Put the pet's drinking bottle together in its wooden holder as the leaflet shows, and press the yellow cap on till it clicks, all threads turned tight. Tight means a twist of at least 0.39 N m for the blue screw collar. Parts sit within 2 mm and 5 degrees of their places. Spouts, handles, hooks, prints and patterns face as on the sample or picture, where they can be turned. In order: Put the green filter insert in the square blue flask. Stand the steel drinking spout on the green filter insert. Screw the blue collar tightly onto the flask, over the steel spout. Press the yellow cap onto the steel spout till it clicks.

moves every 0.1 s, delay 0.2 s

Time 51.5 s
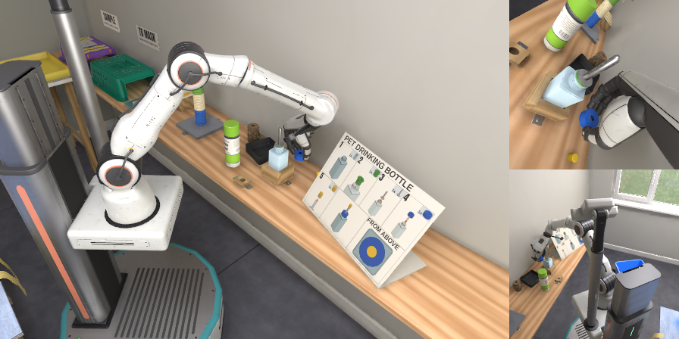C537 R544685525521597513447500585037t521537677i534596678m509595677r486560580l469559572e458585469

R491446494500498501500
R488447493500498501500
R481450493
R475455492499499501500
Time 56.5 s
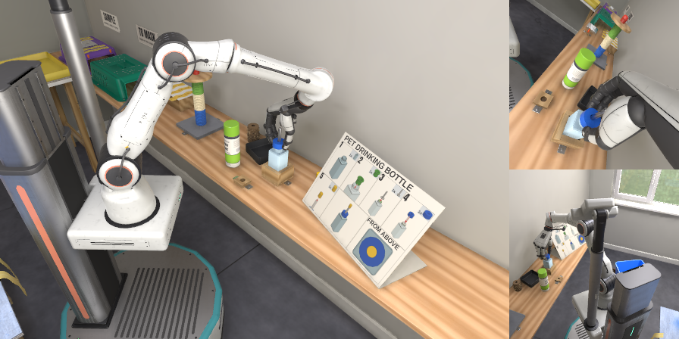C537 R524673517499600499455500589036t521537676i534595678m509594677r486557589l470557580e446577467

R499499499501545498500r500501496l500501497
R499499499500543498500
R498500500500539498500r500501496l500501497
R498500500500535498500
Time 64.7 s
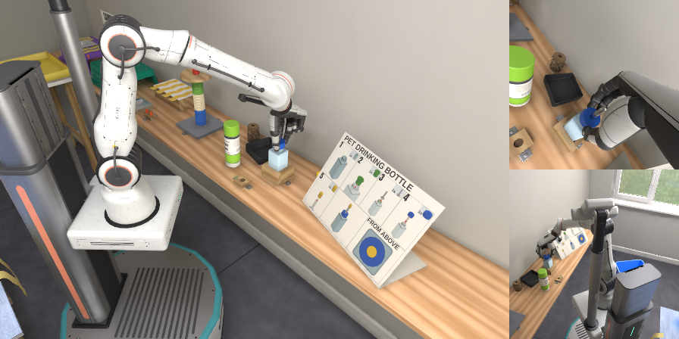C537 R524673517499600500549501587037t521537676i533597677m508594677r486557586l470557577e421568461

R498500500500526499500r500501496l500501497
R498500500499522499500
R499500500499519499500
R499500500499518499500r499502498l500501498
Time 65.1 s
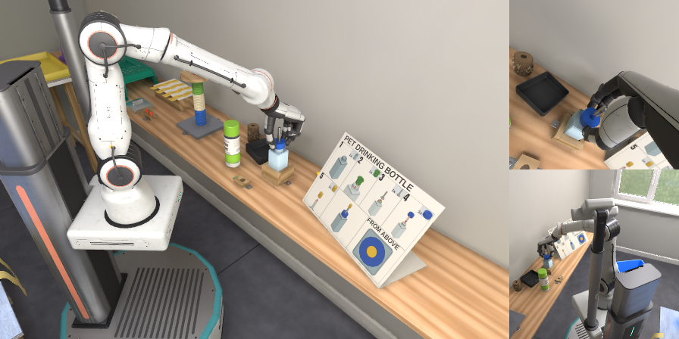C537 R524673517499600500579501561037t521537676i533597677m508594677r486559581l469559574e413566460

R499500500500517499500
R499500500500516500500
R499500500499516500500
R499500500499517500500
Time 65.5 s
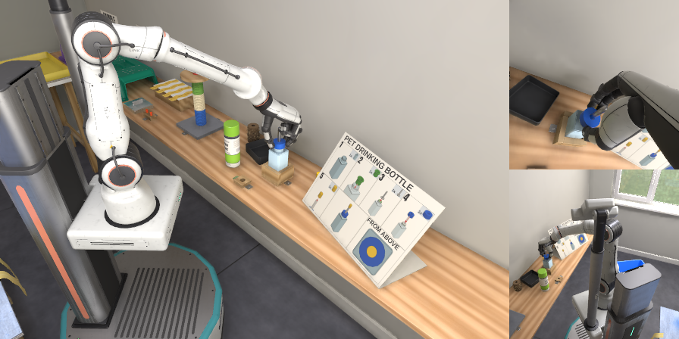C537 R524673517500600501592500540037t521537676i533597677m508594677r486560580l469560572e410566459

R499500500499519500500
R499500500500521500500
R499500500500524500500
R500500500499529500500
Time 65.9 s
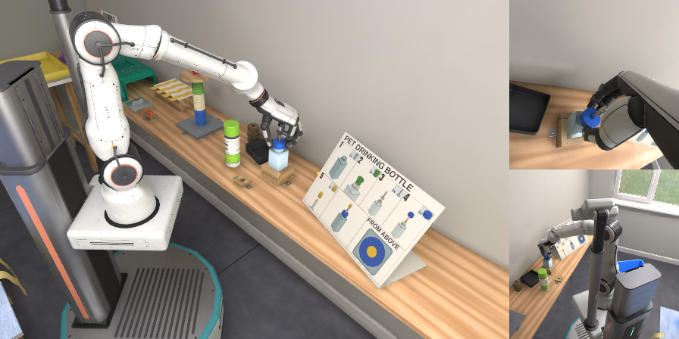C537 R523673517499600501599501513037t521537676i533597677m508594677r486560580l469560572e410566460

R500500500499534500500
R500500501499541500500
R500500501499546500500t502515497i499493499m500494498r500501500
R500500501499543500500t501506499i500497499m500497499
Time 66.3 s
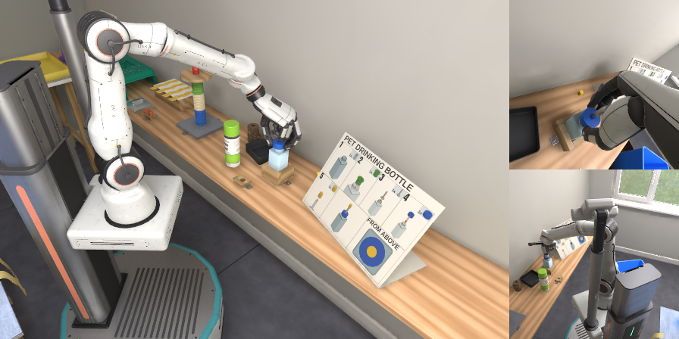C537 R523674517500600501593501463037t521537676i533597677m508594677r486560580l469560572e416567466

R500500500499535500500t500499500i500501500m500501500r500499500
R500500500499521501500t500499500r500499500
R500500500499509501500t500499500i500502500m500502500
Rt501498500i500503500m500502500
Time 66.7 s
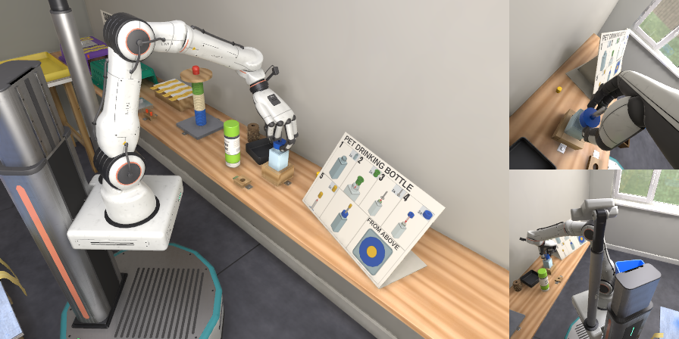C537 R523674517500600500563500422040t520535676i533598678m508596677r486560580l469560572e426571476

Rt501496500i500505500m500505500r500500501l500500501
Rt501493500i500506500m500508500r500499502l500499502
Ri500503500r500498509l501497507
Ri500502500r500498507l502496507
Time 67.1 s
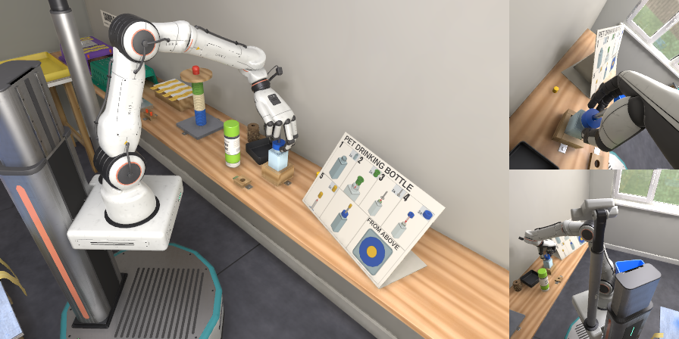C537 R523674517500600500562500422050t521531676i533603678m508601677r486559581l468559573e427571477

R499499499500492500500t500499500l501498507
R499499499500479500500m501501500r500500503l500500504
R499498498501466500500r500500503l500501504
R499498498501457500500r500500503l501500503
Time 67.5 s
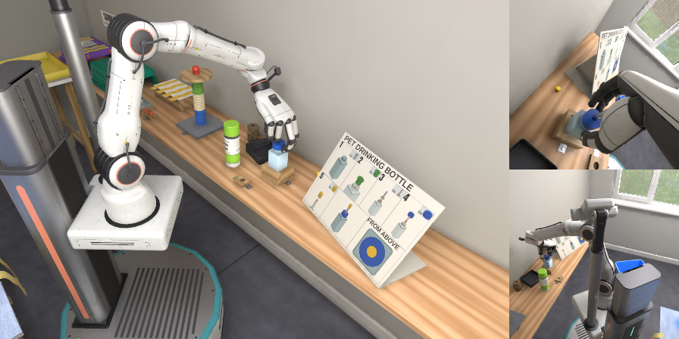C537 R524674517499600499573500431056t521528676i533605678m509605677r486557588l469556581e424570474

R499498498501456499500r500500503
R499498499501460499500r500500503
R499499499501465499500
R499499499501471499500
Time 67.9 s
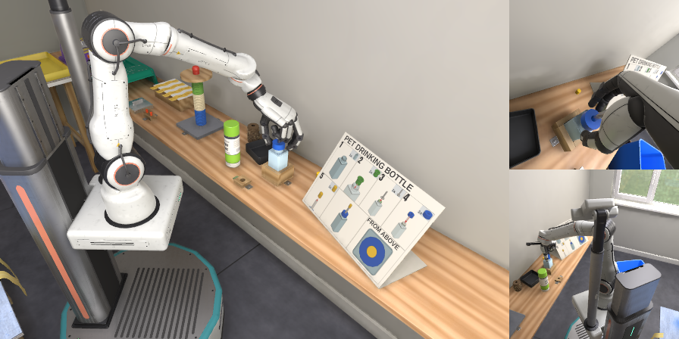C537 R523674517499600499599501486056t521528676i533605678m509605677r486557593l470556584e413567463

R499498499501475499500
R499498499501479500500
R500498499502482500500
R500499499502483500500
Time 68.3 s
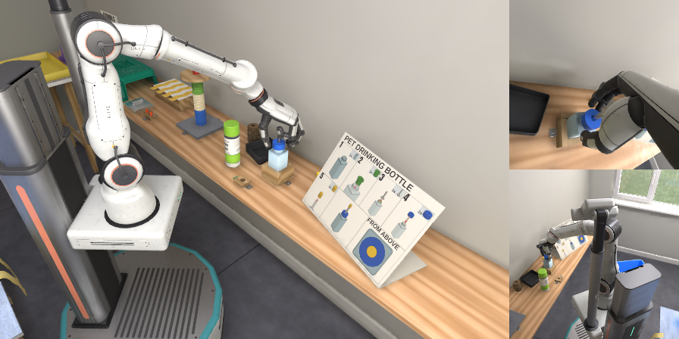C537 R523674517499600499597501525056t521528676i533605678m509605677r486557594l470556584e410566460

R500499498501484500500
R500499499501484500500
R499499499501484500500
R500499499501483500500
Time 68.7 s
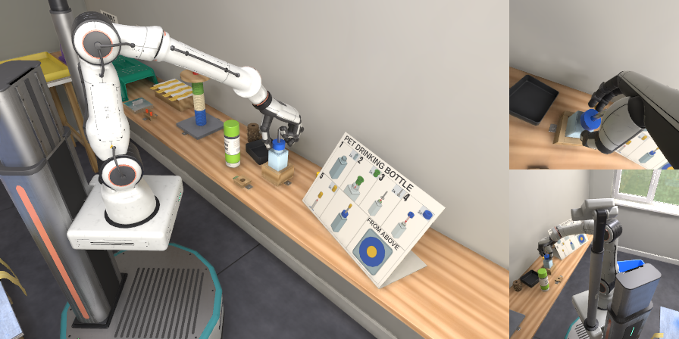C537 R523674517500600499588501548056t521528676i533605678m509605677r486557594l470556584e411566460

R500499500501481500500
R500499500501479500500
R499499499501476500500
R500499499501473500500
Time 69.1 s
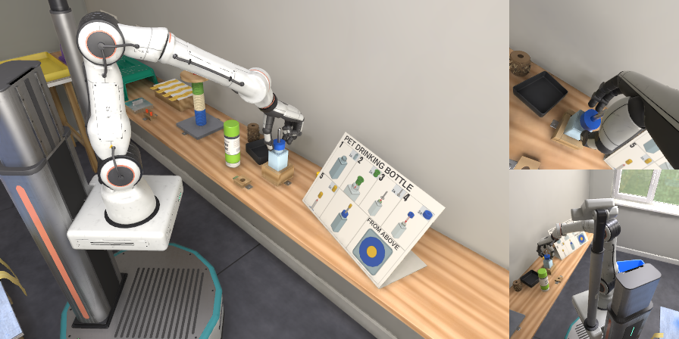C537 R524674517500600499571500571056t521528676i533605678m509605677r486557594l470556584e414567460

R500499499501470501500
R500500499500464501500
R500500499500460501500
R499500499500455501500
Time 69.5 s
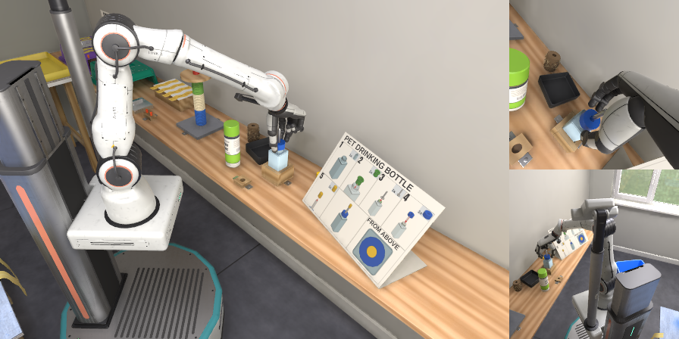C537 R524673517501600499532500595056t521528676i533605678m509605677r486557594l470556584e425568462

R499500499500453501500t500502500i500499500m500499500
R500500499500451502500t500505500i500497500m500496500
R500500499499451502500
R500500498499459502500t500504500i500497500m500496500
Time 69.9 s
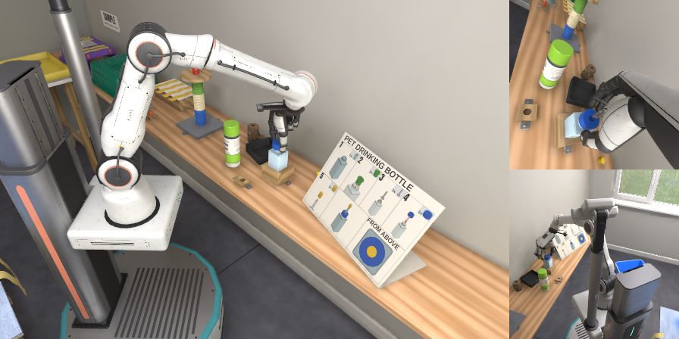C537 R524673517502600501463500593053t521530676i533604678m509604677r486557594l470556584e444576466

R499500499499469502500t500503500i500497500m500496500
R499501499498482502500t500503500i500497500m500496500
R499501499498495502500t500503500i500497500m500496500
R498501499499510501500t500503500i500497500m500496500
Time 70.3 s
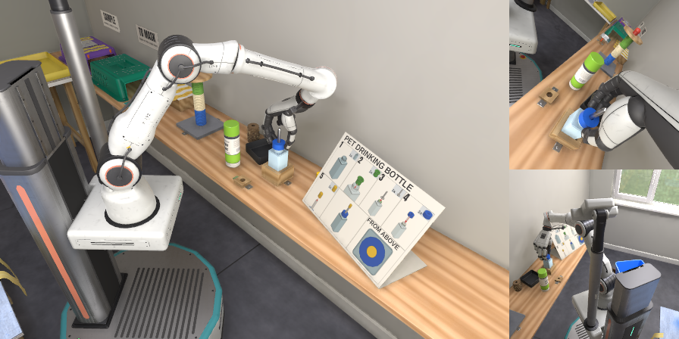C537 R524673517501600501424500566044t521534676i533600678m509598677r486557594l470556584e455583471

R499500498499523501500t500503500i500497500m500496500
R498499498500535500500t501498500i500502500m500496500
R498499498500545500500t501500500i500501500m500501500
R498499498500549499500t502507499i500498500m500498500r500500499l500500499
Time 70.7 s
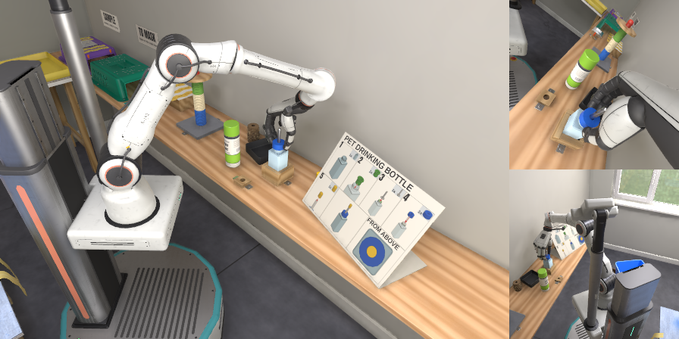C537 R524674517499600500447500585040t520535676i533598678m509594678r486557594l470556584e450579468

R499499499501549499500t502516497i499493499m499495498r500500496l500500496
R498499499501547498500t503520495i499491498m499492497l501500496
R498499499500545498500t502518496r500500496l501501496
R497499499500540498500i499492498m500491497r500500496l501501496
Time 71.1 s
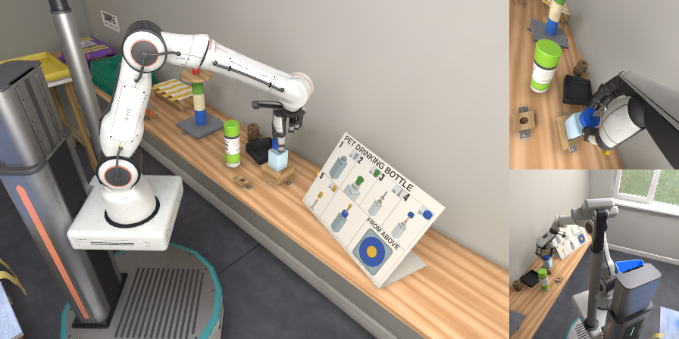C537 R524674517498600499516501599037t520537676i533597678m509594677r486557590l470556581e431570463

R498499499501534498500r500500496
R498499500500530498500r500501496l500501497
R498500500500527499500r500501496l500501497
R499499500500524499500
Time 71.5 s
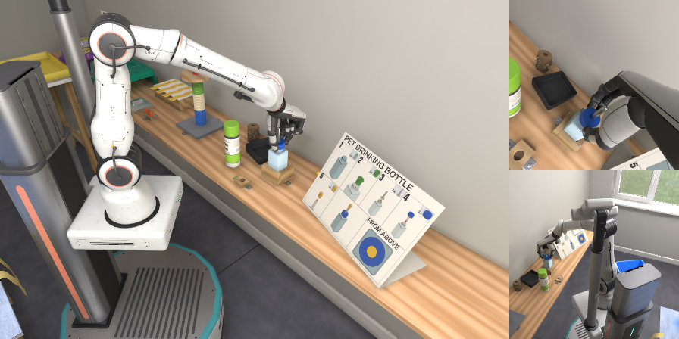C537 R524674517499600500564501577037t520537676i533596677m509594677r486557585l470557577e417567461

R499500500500521499500r499501496l500501497
R499500501499518499500
R499500500499517499500
R499500500500516499500r500502499l500501499
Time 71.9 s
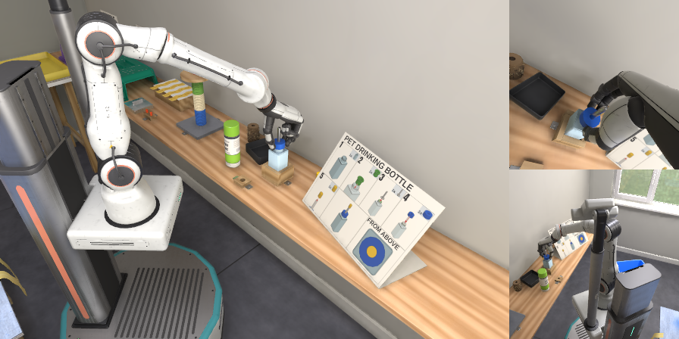C537 R524674517499600500585501553037t520537676i533596677m509594677r486559581l469559573e411566460

R499500500500516499500
R499500500499517500500
R499500500499517500500
R500500500500520500500
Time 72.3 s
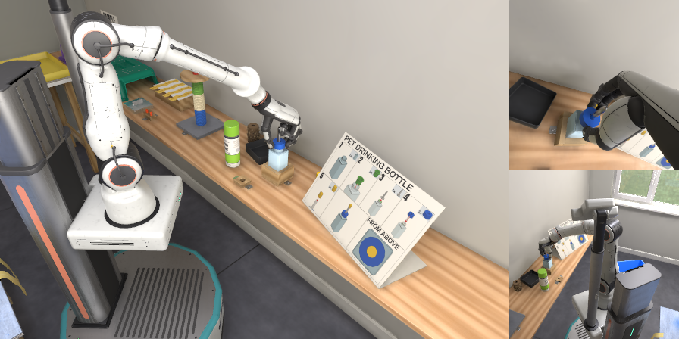C537 R523674517499600500595501531037t520537676i533596677m509594677r486560580l469560572e410566460

R500500500500522499500
R499500500499527499500
R499500500499532500500
R500500500499538500500
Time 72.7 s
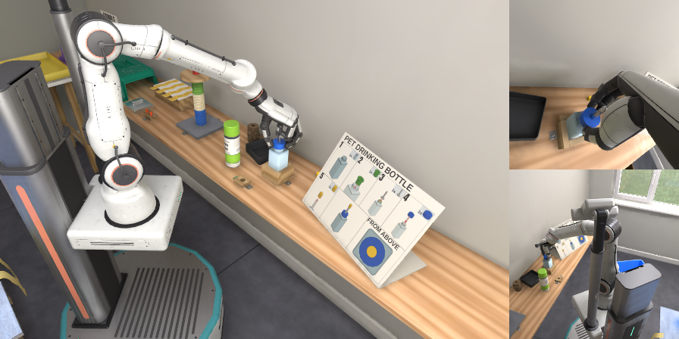C537 R523674517500600501600500492037t520537676i533596677m509594677r486560580l469560572e411566461

R501500500499544500500
R500499501499545500500t501511498i500495499m500495499
R500499501499539500500t500502500i500499500m500499500
R500500501499529500500t500499500i500501500m500501500
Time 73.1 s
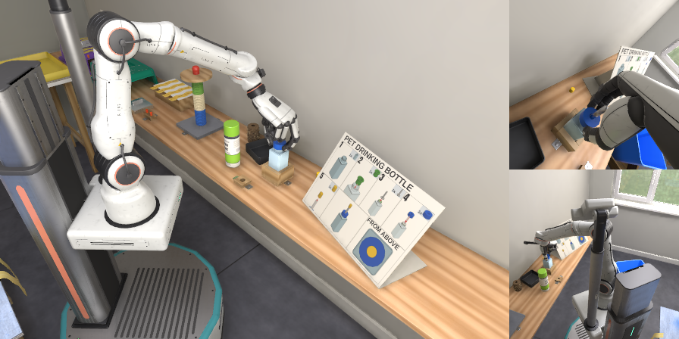C537 R523674517500600501581501441037t520537676i533597677m509594678r486560580l469560572e421568471

R500500500499515500500t501499500i500502500m500501500
Rt501498500i500502500m500502500
Rt501498500i500503500m500502500
Rt501493500i500507500m500509500r500499502l501498503
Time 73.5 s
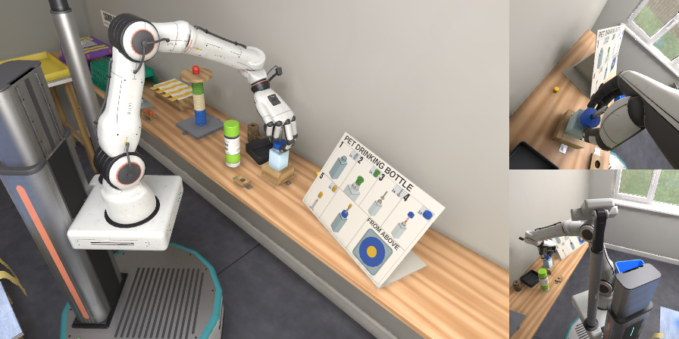C537 R523674517500600500562500421042t519535676i533599678m509596678r486560580l469560572e427571476

Rt501494500i500505500r500496505l500498504
Rt501495500r500498508l501497508
R499499499500496500500r500499506l500499505
R499499499500484500500r500500504l500500504
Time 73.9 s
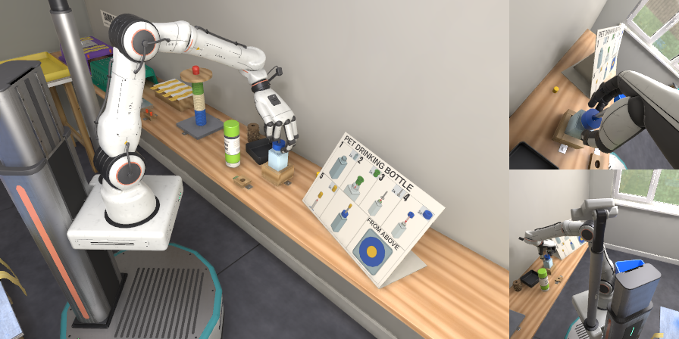C537 R524674517500600500562500422055t520529676i534604678m509604678r486557585l469557577e427571477

R499498499501472500500t501500500r500500503l500500502
R499498498501461500500r500500503l501500502
R499498498500455500500r500500503l501500502
R499498499501458499500r500500503l501500502
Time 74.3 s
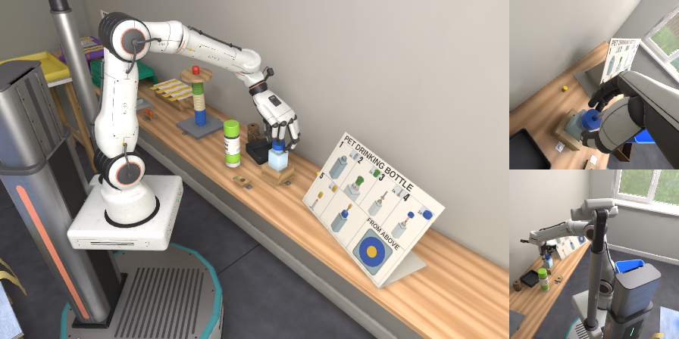C537 R524674517499600500587500450055t521528676i533604678m509605678r486557590l469557582e419568469

R499498499501464499500
R499499499501469499500l500499501
R499499499501474500500l500499501
R499499499501478500500
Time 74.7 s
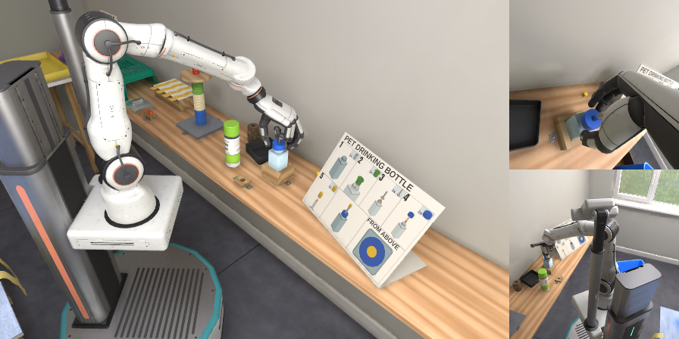C537 R523674517499600499600501504055t521528676i533604678m509605678r486557593l470556584e411566461

R500498499502480499500
R500498498502482499500
R500499498501484500500
R500499499501484500500
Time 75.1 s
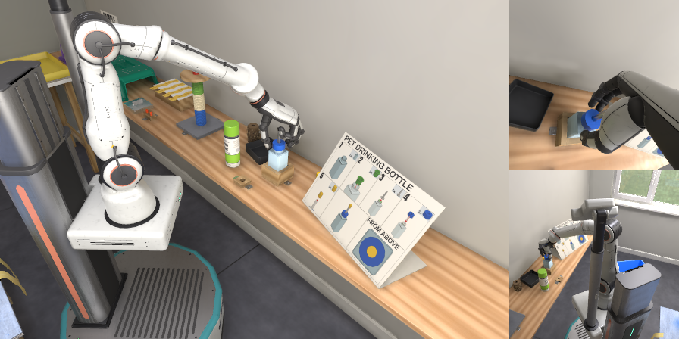C537 R523674517500600499594500534055t521528676i533604678m509605678r486557593l469556584e410566460

R500499500501484500500
R499499500501484500500
R499499499501482500500
R500499499501480500500
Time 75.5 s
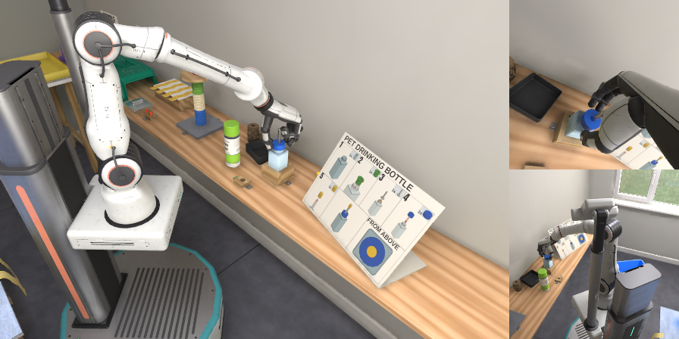C537 R523674517500600499583500556055t521528676i533604678m509605678r486557593l469556584e411566460

R500499499501478501500
R500499500501475501500
R500498500501472500500
R500499499501469500500
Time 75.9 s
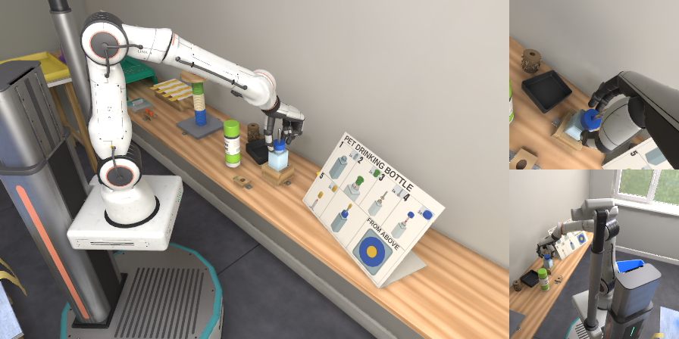C537 R523674517500600499560500580055t521528676i533604678m509605678r486557593l469556584e417567461

R500500499500463501500
R500500499500458501500
R500500499500454501500
R500500498500452502500t500504500i500497500m500496500
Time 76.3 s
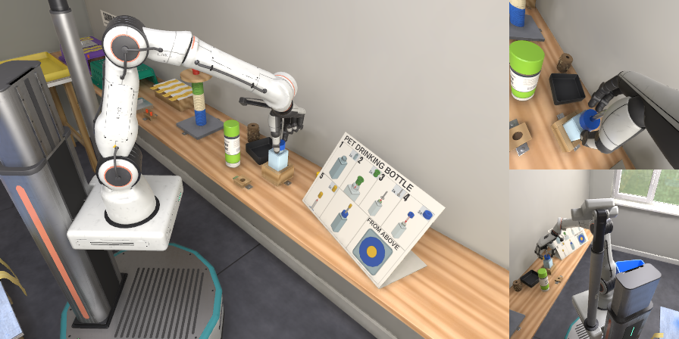C537 R524674517502600500510500600055t521528676i533604678m509605678r486557593l469556584e431570463

R500500499499450502500t500505500i500496500m500495500
R499500499499454502500m500495500
R499500499499463502500t500504500i500496500m500495500
R499500499499473502500t500503500i500496500m500495500
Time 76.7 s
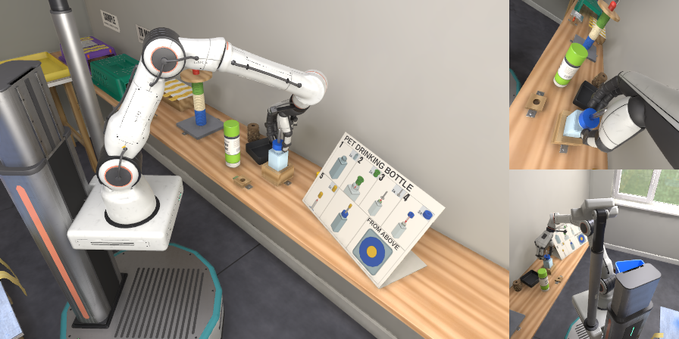C537 R524674517502600501442500582047t521532676i533601678m509600678r486557593l469556584e450579468

R499501499498487502500t500503500m500495500
R499501499498501502500t500503500i500501500m500495500
R499500499499515501500t500499500m500495500
R499500498500528500500t500501500i500500501m500499500
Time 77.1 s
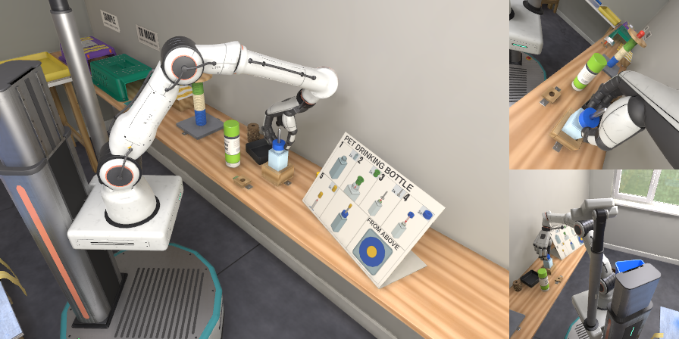C537 R524674517500600500425500567040t522535677i533598678m509594678r486557593l469556584e456584471

R498500498500540500500t501508498i500496499m500497498r500500498l501500499
R499500498500548500500t502516497i499492499m500494498r500500496l501501496
R498499499500550499500t502519496i499492498m499492497r500500496
R498499499501548498500r500500496l501501496
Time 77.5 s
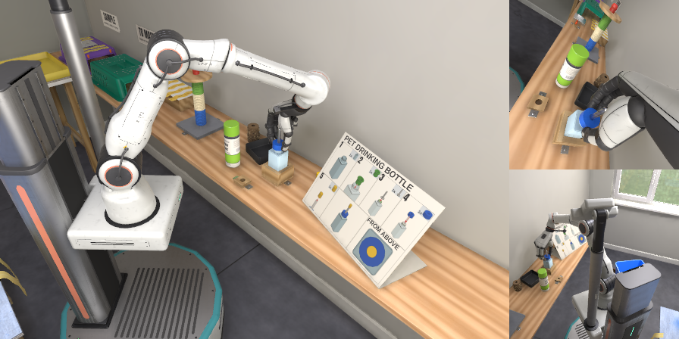C537 R524674517499600499471501596038t521536676i533597678m509593677r486557592l470556583e444576466

R498499499501546498500t502518496i499492498m499491497r500500496l501501497
R498499499501543498500r500500496l501501497
R498500500500537498500r500501496l500501497
R498500500500532499500r499501496l500500497
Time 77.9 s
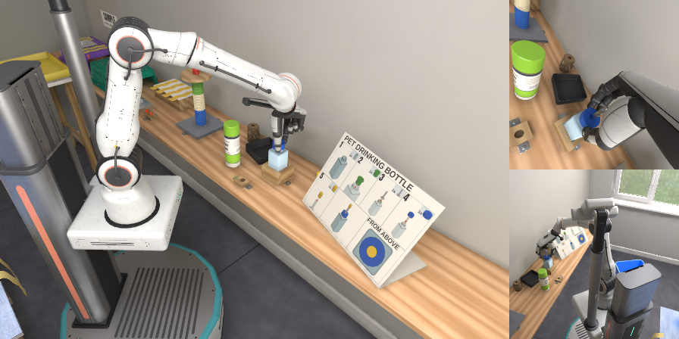C537 R524674517499600500538501592037t521536676i533596678m508593677r486557586l470557578e425568462

R498500500500528499500r499501496l500501497
R498500500500525499500
R498500500500522499500r500501497l500501497
R498500500499520499500
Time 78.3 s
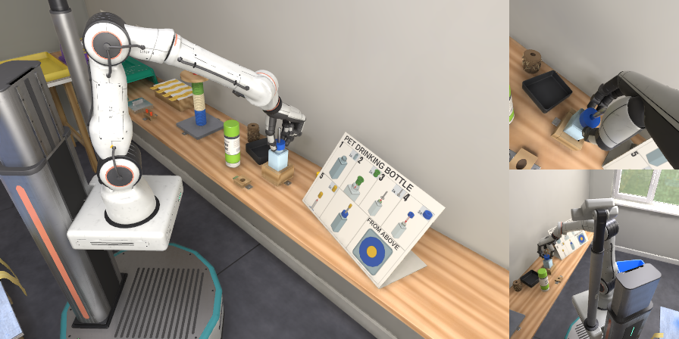C537 R524674517499600500573501568037t520536676i533596678m508592677r486558582l469559574e414567460

R499500501499518499500t503519496r500502498
R499500501500517499500
R499500500500516499500
R499500500499516500500
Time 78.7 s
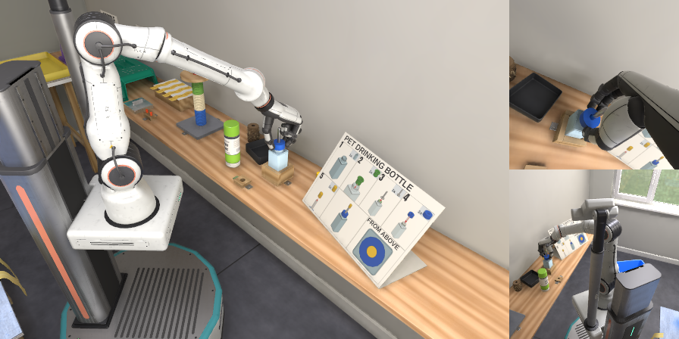C537 R524674517499600500589500545037t520537676i533596678m508593677r486560579l469559572e411566460

R499500500499517500500
R499500500500518499500
R499500500500520499500
R500501500499523500500
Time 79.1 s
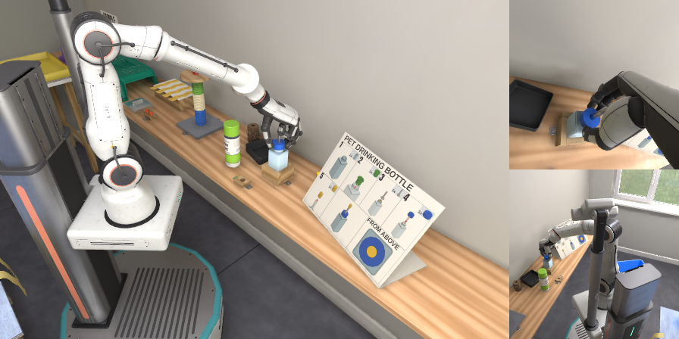C537 R523674517500600500598500522037t520537676i533596678m508593677r486560579l469559572e410566460

R500500500499529500500
R500500501499534499500
R500500501499540499500
R500500501499545500500t504516496i499493498m500492497r499501500
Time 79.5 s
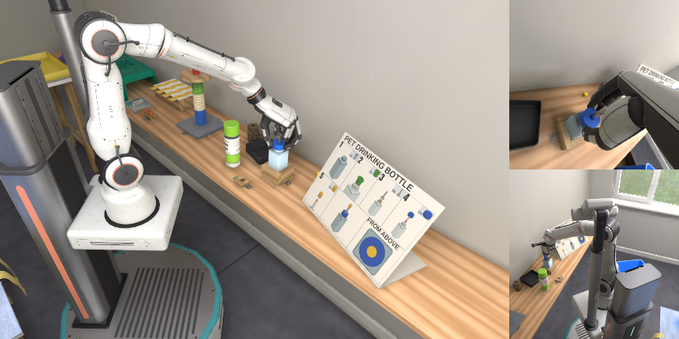C537 R523674517500600500598500480036t521537676i533596678m508593677r486560579l469559572e413567463

R500500501500543500500t502507498i500497499m500497499r500501500
R500500501499537500500t499500500i500501500m500501500r500499500
R500500500499524500500t499499500r500499500
Rt500499500i500501500m500501500
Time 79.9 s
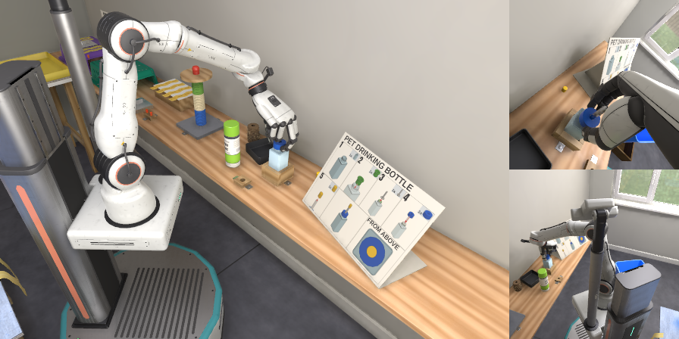C537 R523674517500600501569500428038t521536676i533597678m508594677r486560580l469559572e424570474

Rt501498500i500502500m500502500
R499500499500500501500t501496500i500504500m500504500
Rt501493500i500507500m500511500r500500505l501498505
Ri500505500m500511500r500499505l500498504
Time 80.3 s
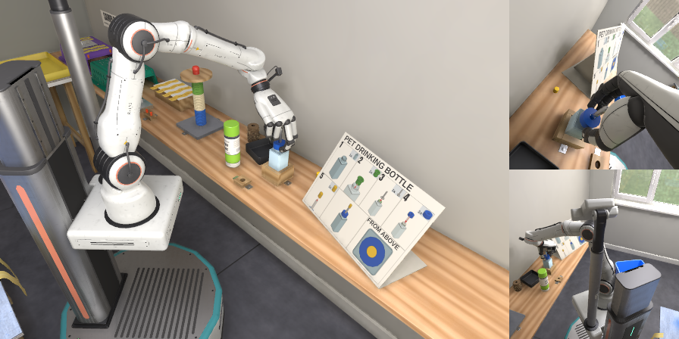C537 R523674517500600500562500422046t520532676i533601678m508598678r486559580l469559572e427571476

Rt501497500m500506500r500498509l501498508
Rl500499504
R500499499500491500500m500499500r500500505
R500499499500478500500r500500503l500500502
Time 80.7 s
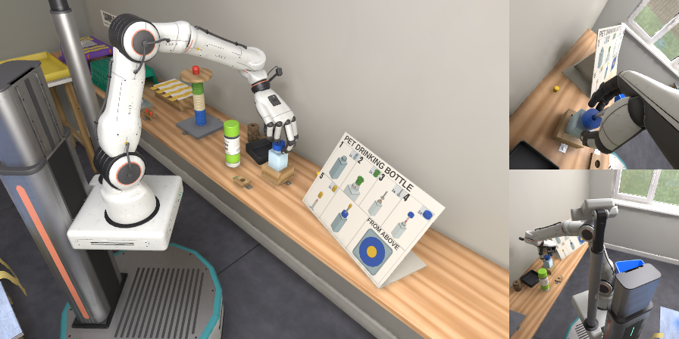C537 R523674517500600500563500422056t521528676i533605678m508606678r486557589l469556580e427571476

R499498498500465499500r500500503
R499498499501456499500r500500503l501500502
R499498499501456499500l501500502
R499498499501462499500l501500502
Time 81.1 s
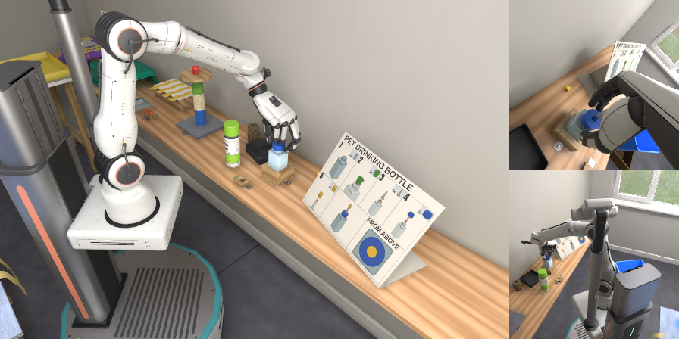C537 R524675517499600499591500459056t521528676i533605678m508606678r486557592l469556582e418568468

R498499499501467500500l500500502
R499499499501471500500
R500498499501475499500
R500498499501479499500
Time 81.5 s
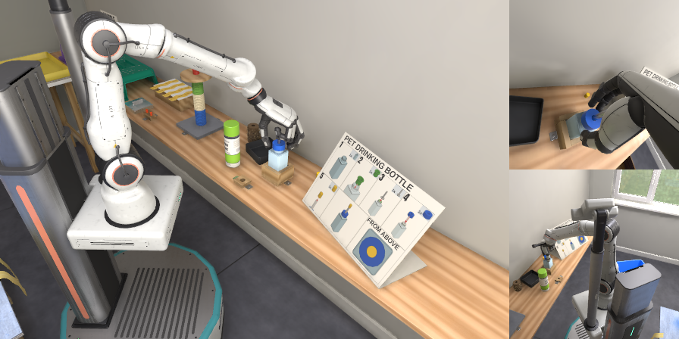C537 R523675517499600499600501509056t521528676i533605678m508606678r486558593l469556584e411566461

R500498499501482499500l501499500
R500499499501484500500
R500499498501484500500
R500499499501484500500
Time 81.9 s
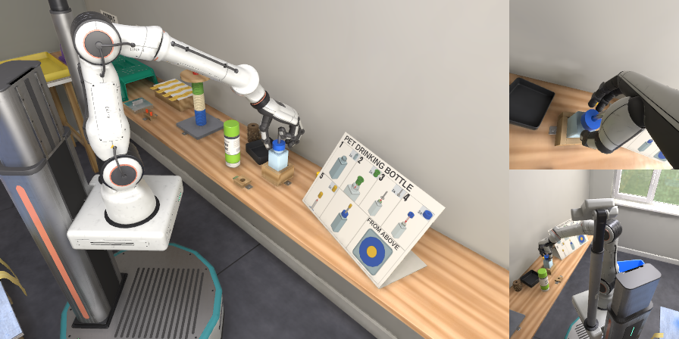C537 R523674517500600499593501537056t521528676i533605678m508606678r486557594l470555584e410566460

R499499499501484500500
R499499499501483500500
R500498499501481500500
R500499500501479501500
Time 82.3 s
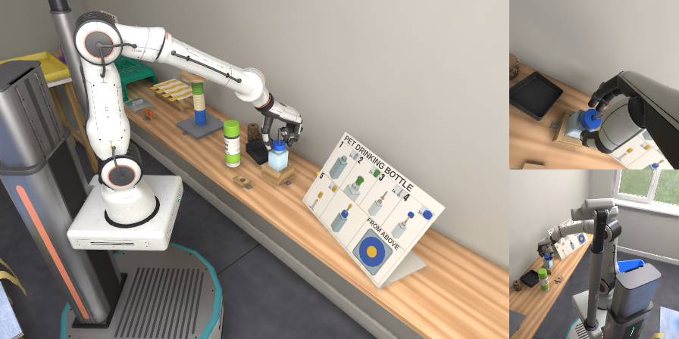C537 R523674517500600499581500559056t521528676i533605678m508606678r486557594l470555584e412566460

R500499500501477501500
R500499500501473500500
R500499499501469500500
R500500499501464501500
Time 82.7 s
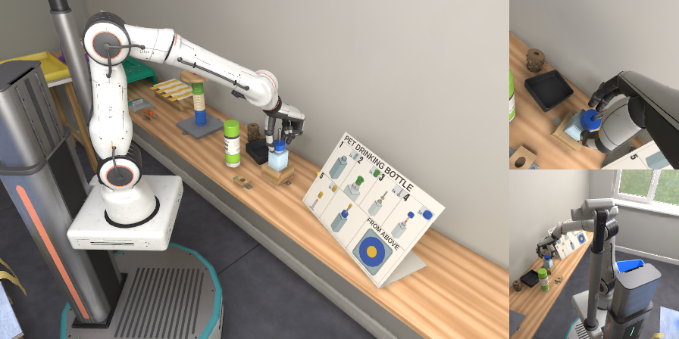C537 R524674517501600499555500583056t521528676i533605678m508606678r486557594l470555584e418567461

R500499499501460501500
R500500499500456501500
R500500499500453502500t500502500i500499500m501499500
R500500499499451502500t500504500i500496500m501496500
